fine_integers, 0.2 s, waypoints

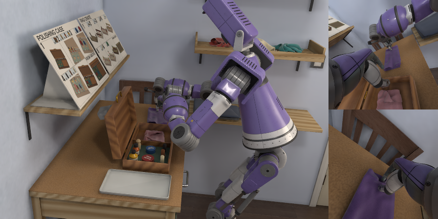R 594 -274 15, -1 2 -100, 29 -96 -2, 5, tips 15 32 124, 16 61 125, 7 44 70, -10 41 63. L 432 10 132, 14 -15 -98, -65 73 -20, 24, tips 15 -20 124, 15 -74 126, 6 -44 74, -10 -40 66. Base. Camera -147 1474 826, 34 -85 -39, -92 -39 5
59420,-27433,1509,-30828,-4649,86,544,1516,3208,12374,1587,6099,12497,667,4406,6969,-994,4064,6344,43206,966,13209,-10895,28500,-2902,2384,1510,-1982,12439,1529,-7366,12571,646,-4366,7435,-1005,-3991,6603,0,0,0

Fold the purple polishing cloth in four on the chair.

59386,-27379,1602,-30835,-4647,101,1922,1519,2084,12420,1487,7162,12536,668,4398,7102,-992,4003,6620,43210,958,13183,-10896,28503,-2899,2372,1524,-1986,12441,1525,-7374,12569,634,-4370,7358,-1010,-4055,6542,2,24,2
